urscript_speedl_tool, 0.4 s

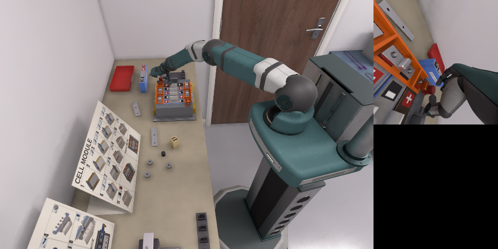R -168 830 1146, 14 82 55, -97 0 24, 17, tips 17 24 107, 17 70 108, 6 43 74. Base. Camera 936, -1 74 67, 100 1 0

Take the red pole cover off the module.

speedl(in_tool([0.014, 0.000, 0.020, 0.00, 0.00, 0.00]), a=5)
rq_move(209)
set_thumb([0.000, 0.000, 0.000])
set_index([0.000, 0.000, 0.000])
set_middle([0.000, 0.000, 0.000])
set_base([0.000, 0.000, 0.000])
